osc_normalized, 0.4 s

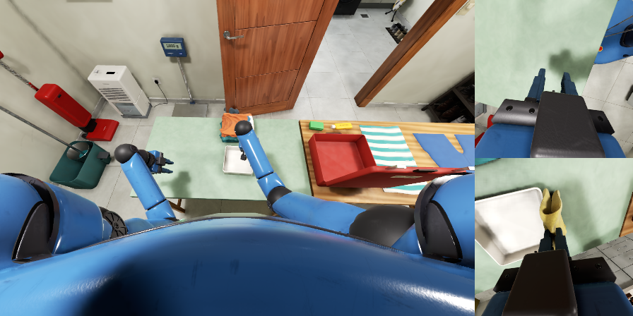R 501 -86 933, -2 -27 -96, -7 -96 27, 10. L 408 334 971, 17 -31 -94, -99 -3 -17, 34. Base. Head 0 63. Camera 93 0 1692, 45 0 -89, 0 -100 0

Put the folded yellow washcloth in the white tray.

[0.008, 0.161, -0.110, -0.079, 0.001, -0.006, 0.87, 0.000, 0.000, 0.000, 0.000, 0.000, 0.000, 0.27, 0.000, 0.000, 0.000, 0.000, 0.000]
